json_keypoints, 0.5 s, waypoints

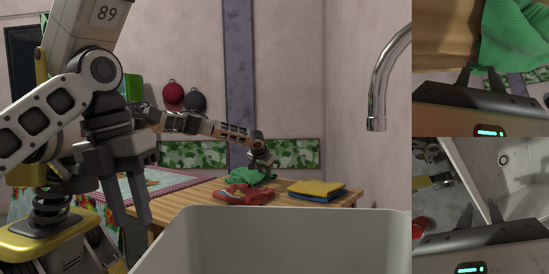R 358 -234 232, 15 9 -98, 99 -4 14, 34. L 309 818 53, 0 62 -79, -90 34 27, 37. Base. Camera 642 -620 400, -39 91 -12, 92 38 -5
{"right": {"points": [339.9, -244.6, 350.5, 330.9, -232.6, 228.4, 384.2, -234.8, 236.1]}, "left": {"points": [309.2, 744.3, 147.3, 283.4, 828.1, 60.5, 334.8, 808.5, 45.1]}, "base": [0.0, 0.0, 0.000]}

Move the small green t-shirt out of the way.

{"right": {"points": [339.7, -244.8, 350.5, 330.7, -232.7, 228.4, 384.0, -235.0, 236.1]}, "left": {"points": [311.1, 745.2, 139.8, 283.2, 828.6, 53.3, 334.2, 809.0, 36.8]}}
